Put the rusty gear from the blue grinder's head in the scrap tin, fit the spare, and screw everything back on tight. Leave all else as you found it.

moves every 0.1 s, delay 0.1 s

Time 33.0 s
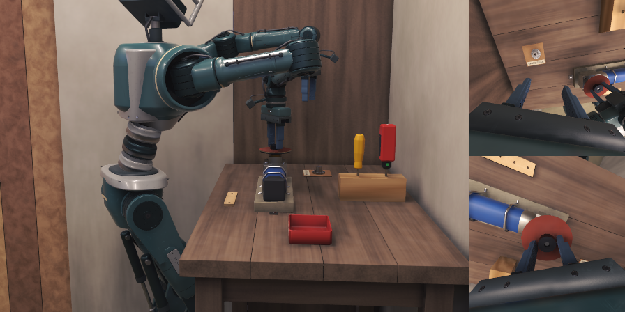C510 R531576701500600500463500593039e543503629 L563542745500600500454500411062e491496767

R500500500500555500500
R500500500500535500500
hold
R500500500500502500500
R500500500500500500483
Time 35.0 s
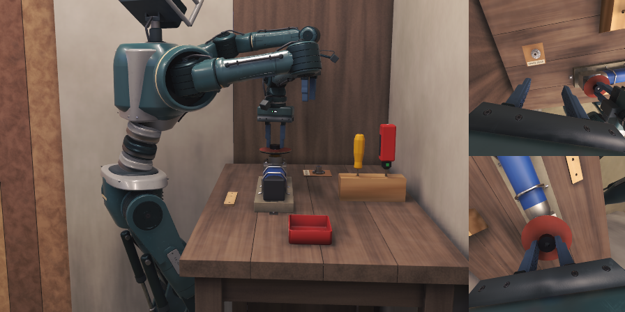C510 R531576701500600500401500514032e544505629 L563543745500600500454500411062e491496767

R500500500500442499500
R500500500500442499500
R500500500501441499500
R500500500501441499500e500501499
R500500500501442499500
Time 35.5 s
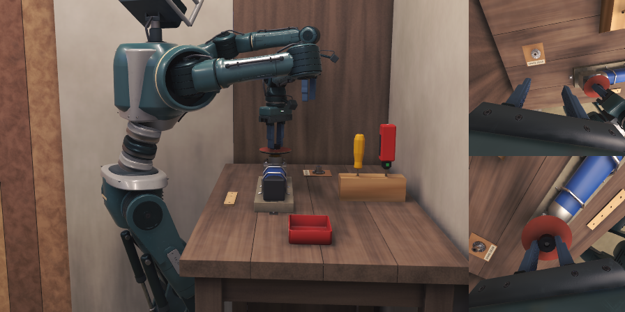C510 R531576701499600500438499422032e544506629 L563543745500600500454500411062e491496767

R500500500501441499500
R500500500501441499500
R500500500501442499500e500501498
R500500500501446500500
R500500500501465500500
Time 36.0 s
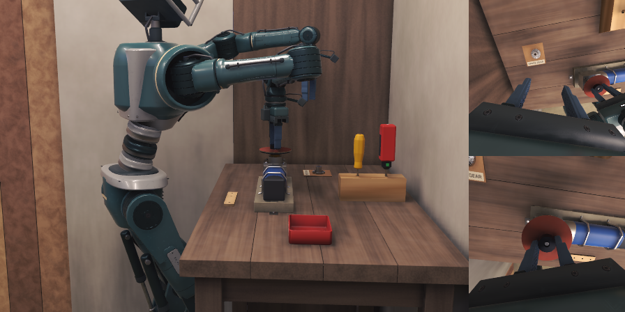C510 R531576701500600500537500407032e544507629 L563542745500600500454500411062e491495768

R500500500500486500500
hold
hold
R500500500500500500510
R500500500500500500507
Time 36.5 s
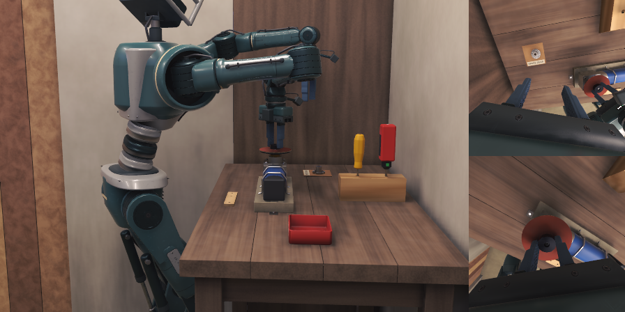C510 R531576701500600500564500423032e544508629 L563543745500600500454500411062e491495768

hold
hold
R500500500500504500500
R500500500500523500500
R500500500500544500500e499495501
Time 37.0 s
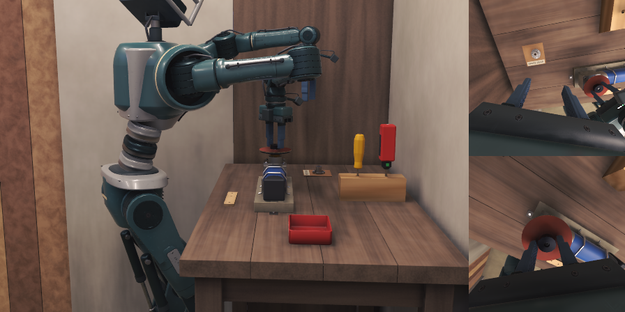C510 R531576701500600500559500419039e544508629 L563542745500600500454500411062e491495768

R500500500500555501500
R500500500500558501500
R501500500500558500500
R500500500500559500500
R500500500500558500500e500496500
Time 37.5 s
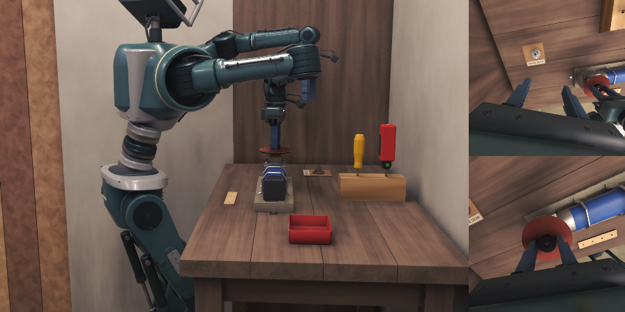C510 R531576701500600500465500406039e544507629 L563542745500600500454500411062e491496767

R500500500500558500500
R500500500500558500500
R500500500500559500500e499496501
R500500500500559500500
R500500500500559500500
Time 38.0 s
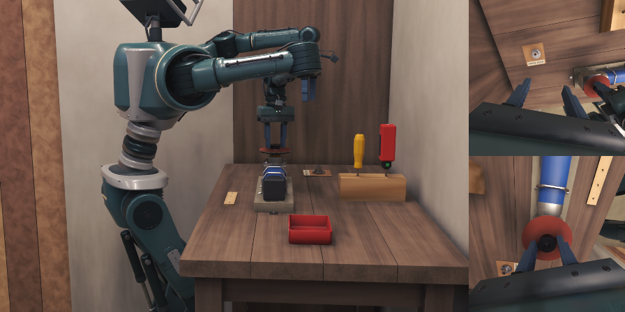C510 R531576701500600500401500484039e544505629 L563543745500600500454500411062e491496768

R499500500500558501500
R500500500500558501500e500497499
R500500500500558500500
R500500500500558500500
R500500500500558500500e499495502
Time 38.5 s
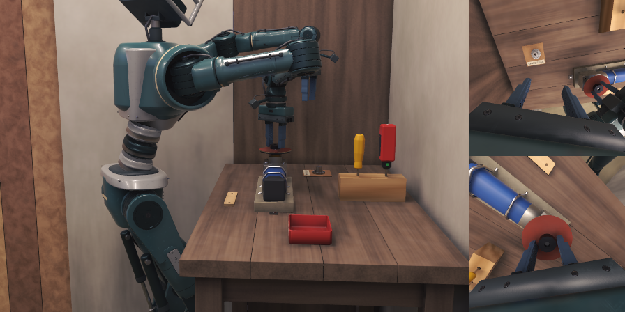C510 R531576701500600500437500577039e544504629 L563542745500600500454500411062e491495768

R500500500500558500500
R500500500500558500500
R500500500500555501500
R500500500500536501500
hold
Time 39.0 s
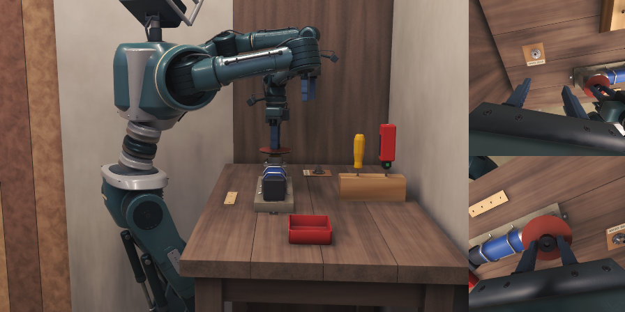C510 R531576701500600500524500597039e543502629 L563542745500600500454500411062e491496768

hold
R500500500500500500483
hold
hold
hold
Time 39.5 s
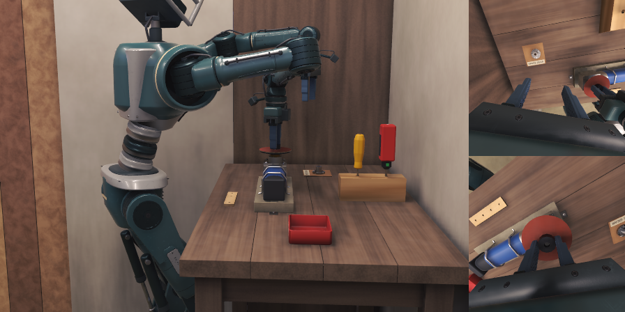C510 R531576701499600500535500594032e543502629 L563542745500600500454500411062e491496768

R500500500500496500500
R500500500500476499500e500499500
R500500500500455499500
R500500500500445499500
R500500500500442499500e500501500
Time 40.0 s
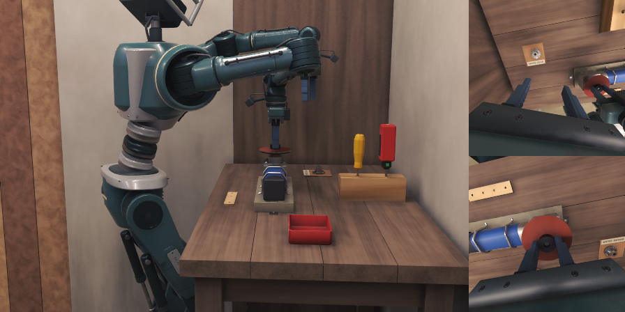C510 R531576701500600500493500600032e543502630 L563542745500600500454500411062e491496768

R500500500500442499500
R500500500500442500500
R500500500500441500500
R500500500501441500500e500502499
R500500500501442500500
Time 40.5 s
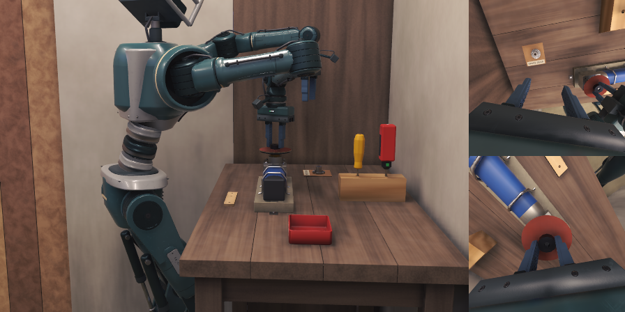C510 R531576701500600500416500554032e544504629 L563542745500600500454500411062e491496768

R500500500500442499500
R500500500500442499500
R500500500501441500500e500501499
R500500500501442500500
R500500500501441499500
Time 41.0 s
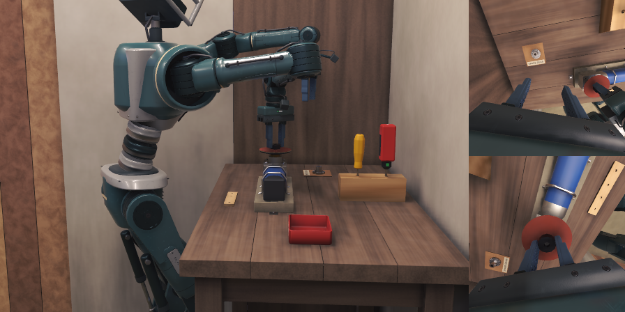C510 R531576701499600500411499454032e544505629 L563542745500600500454500411062e491496768

R500500500501441499500
R500500500501441499500
R500500500501442499500e500501498
R500500500501442499500
R500500500501442499500
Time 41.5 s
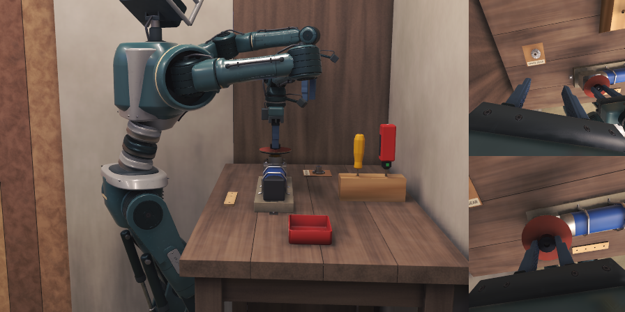C510 R531576701500600500506500400032e544507629 L563542745500600500454500411062e491495768

R500500500501445500500e500502498
R500500500500465500500
R500500500500486500500
hold
hold
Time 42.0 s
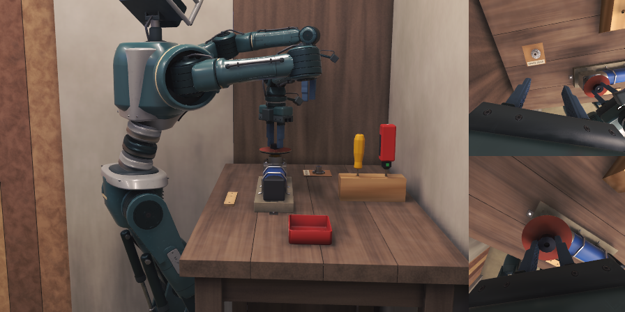C510 R531576701500600500564500423032e544507629 L563542745500600500454500411062e491495768

R500500500501500500510
R500500500501500500507
R500500500500500500500
hold
R500500500500504500500
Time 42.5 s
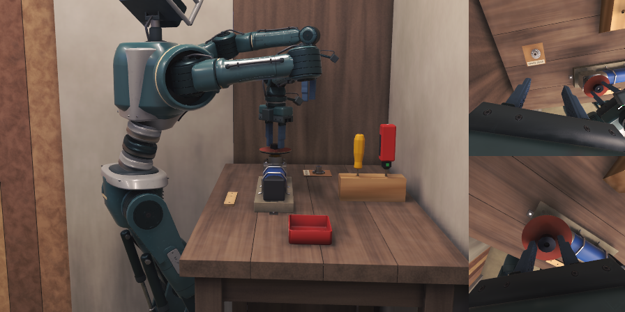C510 R531576701500600500564500423042e544507628 L563542745500600500454500411062e491495768

R500500500500523500500
R500500500500544500500
R500500500500556501500e499495502
R500500500500558501500
R500499500500558500500
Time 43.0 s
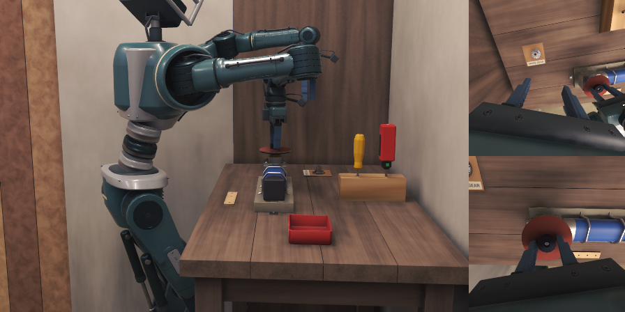C510 R531576701500600500506500400039e544507629 L563543745500600500454500411062e491495768

R500500500500558500500
R500500500500558500500
R500500500500558501500e499495501
R500500500500558501500
R501500500500559500500
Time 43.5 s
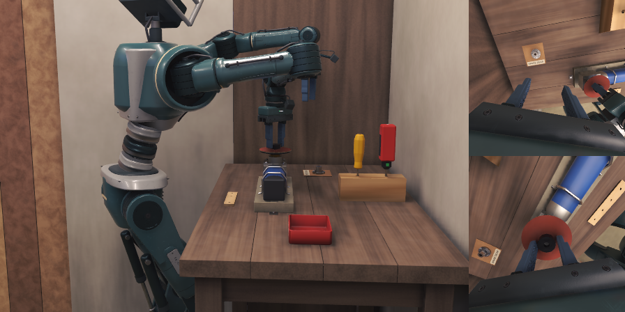C510 R531576701500600500417500445039e544505629 L563543745500600500454500411062e491496768

R500500500500558500500
R500500500500558500500
R500500500500558501500e500497500
R500500500500558501500
R500500500500558500500
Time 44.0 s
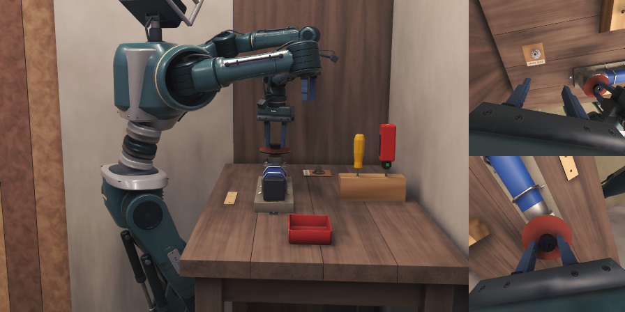C510 R531576701500600500410500544039e544504629 L563542745500600500454500411062e491496767

R499501500500558500500e499495502
R500500500500558500500
R500499500500558501500
R500500500500559501500
R500500500500555500500
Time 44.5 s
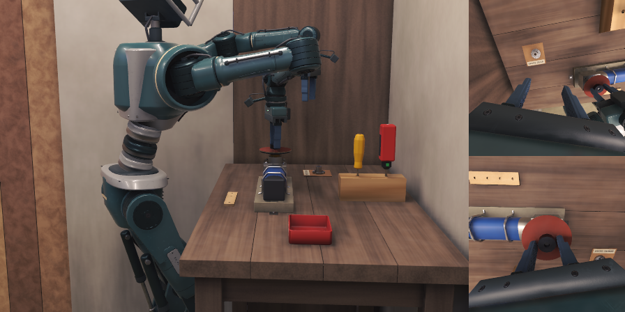C510 R531576701500600500494500600039e543502629 L563542745500600500454500411062e491496768

R500500500500535500500
hold
R500500500500502500500
R500500500500500500483
hold
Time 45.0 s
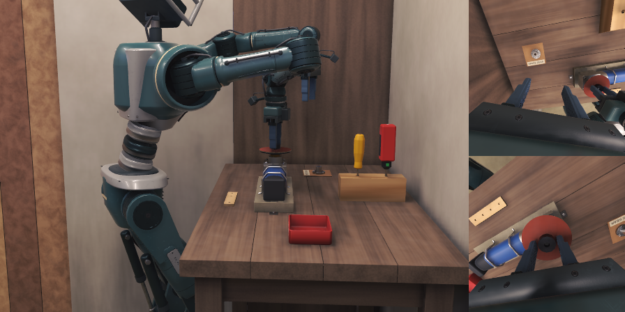C510 R531576701500600500535500594038e543502629 L563542745500600500454500411062e491496768

hold
hold
R500500500500496500500e499496502
R500500500500477500500
R500500500500456500500
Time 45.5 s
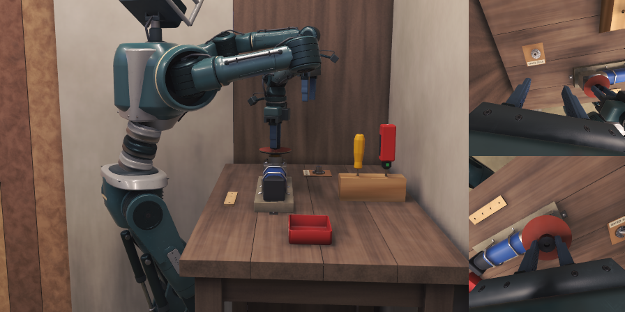C510 R531576701500600500530500595032e543502629 L563543745500600500454500411062e491496768

R500500500500444500500
R500500500500442499500
R500500500500442499500e500500501
R500500500500442499500
R500500500500442499500
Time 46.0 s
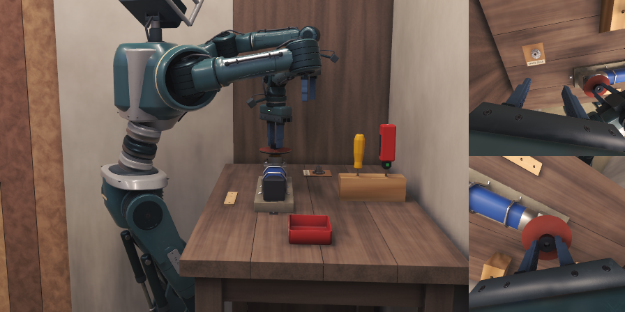C510 R531576701500600500436500577032e543503629 L563542745500600500454500411062e491496768

R500500500500442499500
R500500500500441499500
R500500500500441499500e500500501
R500500500500441499500
R500500500500442499500
